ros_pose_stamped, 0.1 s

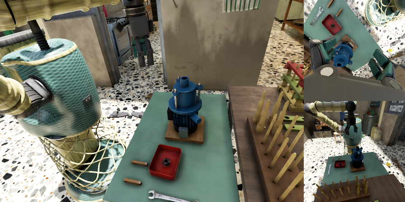R 579 18 377, 0 0 -100, -65 76 0, 100. Camera 891 -493 597, -42 71 -57, 89 43 -13
pose: {position: {x: 0.5785, y: 0.0177, z: 0.3765}, orientation: {x: 0.347, y: -0.938, z: 0.001, w: 0.002}}
gripper: {position: 0.1000}

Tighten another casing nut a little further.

finished: true
